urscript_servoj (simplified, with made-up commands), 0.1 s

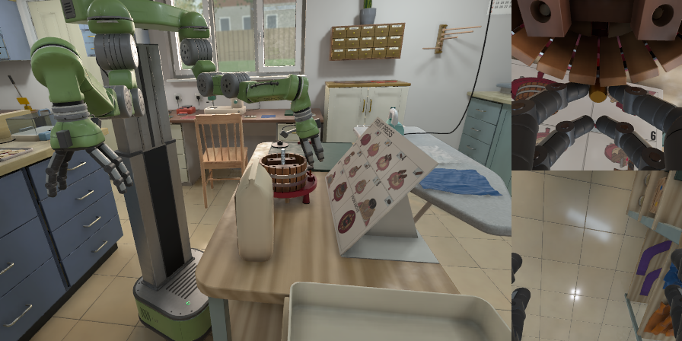R joints 48 3 83 31 109 160 28, 393 -548 216, 0 0 -100, 84 55 0, 126, tips 18 -74 147, 18 74 147, -18 74 147, -18 -74 147. L joints -18 38 41 18 20 -103 -7, 699 55 132, 25 14 -96, -55 84 -2, 16, tips 19 18 147, 18 -15 146, -18 -10 146, -18 7 146. Torso joints 820. Base. Camera 998 -845 462, -48 80 -37, 86 50 -3
right: servoj([0.8428, 0.0496, 1.4563, 0.5417, 1.9041, 2.7965, 0.4850])
right: rq_move(0)
right: set_thumb([0.018, -0.074, 0.147])
right: set_index([0.018, 0.074, 0.147])
right: set_middle([-0.018, 0.074, 0.147])
right: set_ring([-0.018, -0.074, 0.147])
left: servoj([-0.3094, 0.6550, 0.7200, 0.3187, 0.3508, -1.8057, -0.1181])
left: rq_move(222)
left: set_thumb([0.019, 0.018, 0.147])
left: set_index([0.018, -0.015, 0.146])
left: set_middle([-0.018, -0.010, 0.146])
left: set_ring([-0.018, 0.007, 0.146])
set_torso([0.820])
set_base([0.000, 0.000, 0.0000])

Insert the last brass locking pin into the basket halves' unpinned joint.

left: servoj([-0.3095, 0.6560, 0.7187, 0.3184, 0.3498, -1.8048, -0.1181])
left: rq_move(198)
left: set_thumb([0.019, 0.022, 0.147])
left: set_index([0.018, -0.023, 0.146])
left: set_middle([-0.018, -0.020, 0.146])
left: set_ring([-0.018, 0.020, 0.146])
set_base([0.000, 0.000, 0.0003])
